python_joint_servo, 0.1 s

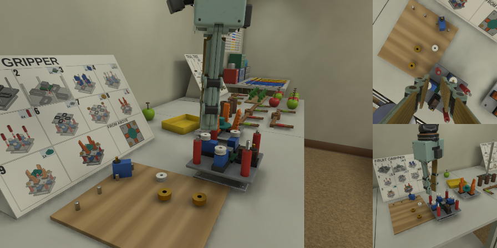R joints 25 43 106 0 30 -27, 725 -319 155, 2 0 -100, 3 -100 1, 30. Torso joints 158. Base. Camera 758 120 278, 3 -95 -31, -100 -3 2
arm.servo_j([0.432, 0.749, 1.846, 0.007, 0.527, -0.468])
arm.gripper.move(0.030)
torso.move(0.158)
base.move(0.000, 0.000, 0.000)

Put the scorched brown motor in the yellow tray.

arm.servo_j([0.475, 0.711, 1.946, -0.001, 0.484, -0.246])
